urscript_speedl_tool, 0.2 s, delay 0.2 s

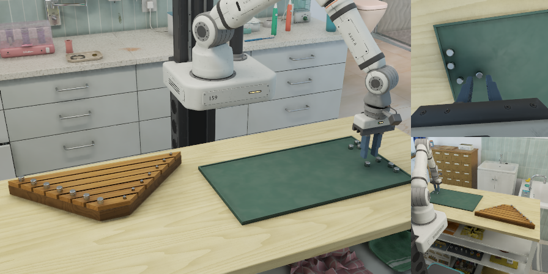R 479 694 1286, 0 100 0, -94 0 -35, 26. Base. Camera 746, 0 45 89, 100 -1 0

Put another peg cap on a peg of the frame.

speedl(in_tool([-0.002, -0.002, 0.052, 0.00, 0.00, 0.00]), a=5)
rq_move(195)
set_base([0.000, 0.000, 0.00])
